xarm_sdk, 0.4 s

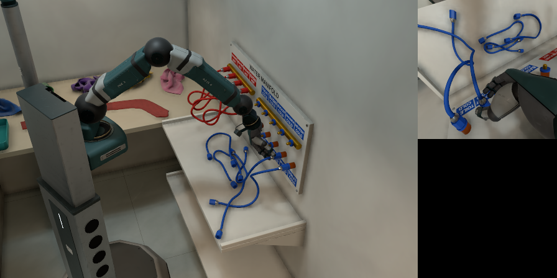R 499 -503 1007, 13 -83 -55, 36 55 -75, 34, tips 15 22 124, 21 71 126, 4 72 125. Base. Camera -600 -1247 2046, 58 56 -59, 70 -72 0
arm.set_servo_cartesian([499.4, -502.9, 1006.8, -126.0, 21.9, 173.7])
arm.set_gripper_position(304)
arm.move_thumb(14.9, 22.2, 124.2)
arm.move_index(21.1, 71.4, 125.5)
arm.move_middle(4.2, 71.7, 125.2)
base.move(0.0, 0.0, 0.0)

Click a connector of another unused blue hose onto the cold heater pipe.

arm.set_servo_cartesian([488.1, -417.2, 1025.2, -128.2, 23.3, 173.0])
arm.set_gripper_position(301)
arm.move_thumb(14.9, 22.1, 124.2)
arm.move_index(21.0, 72.0, 125.6)
arm.move_middle(3.8, 72.0, 125.9)
base.move(-0.1, 0.0, 0.0)
